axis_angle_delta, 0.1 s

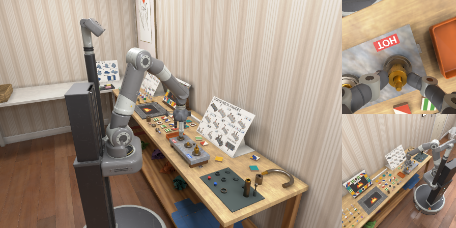R 434 254 111, 1 4 -100, 14 99 4, 24, tips 0 -27 175, 30 94 177, 0 21 178, -30 95 176. Base. Camera 159 -1099 822, 14 91 -39, 99 -16 -1

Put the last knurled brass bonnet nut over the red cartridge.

position: 0.1 0.1 -0.1; rotation: 0.00 0.00 -1.00 23.0; gripper: 0.9; thumb: 0.0 0.9 -0.3; index: 0.0 0.0 0.0; middle: 0.0 -1.3 -0.4; ring: 0.0 0.0 0.0
base: 0.0 0.0 0.0
